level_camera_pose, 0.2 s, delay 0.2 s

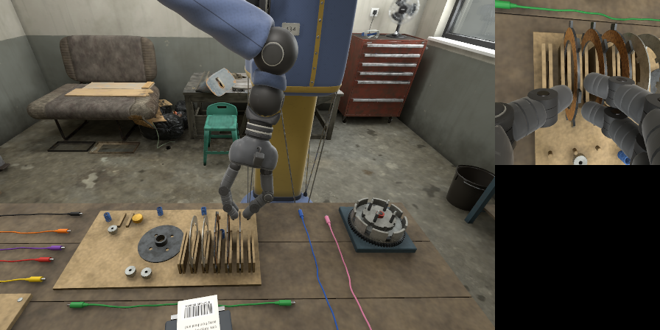R -8 435 444, -20 91 -37, -98 -19 5, 9, tips 0 -16 176, 15 15 178, -15 15 178. Base. Camera 579, 1 57 82, 100 -1 0
R498609361480591463402481505009t500500500i500500500m500500500 B500500500

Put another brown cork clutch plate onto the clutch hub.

R498612360480591463402481505009t500499500
